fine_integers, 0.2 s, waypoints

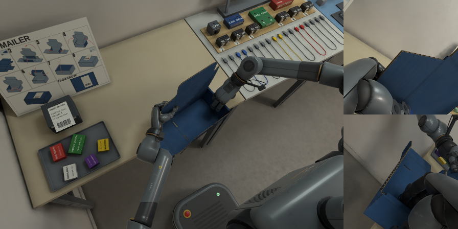R 482 -161 899, 2 2 -100, -15 99 1, 24, tips 17 27 123, 25 68 125, 6 68 125, -13 40 66. L 546 47 963, 9 -98 -19, -100 -8 -4, 0, tips 17 -40 123, 24 -53 124, 6 -53 125, -13 -53 119. Base. Camera 213 315 1791, 34 -26 -90, -49 -87 7
48225,-16087,89918,-2373,31118,259,2423,1665,2729,12332,2544,6810,12462,560,6795,12457,-1307,3977,6612,54633,4666,96255,13993,-13297,11996,0,1716,-3965,12332,2404,-5325,12442,560,-5309,12466,-1311,-5267,11931,0,0,0

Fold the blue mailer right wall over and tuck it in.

48093,-16211,89001,-2416,31359,29,2139,1665,3030,12332,2543,6855,12514,560,6715,12396,-1308,4029,7002,54794,4416,96130,14003,-13281,11945,0,2119,-6867,10930,2304,-3666,11670,560,-4249,11951,-1315,-4967,11808,-2,0,-3
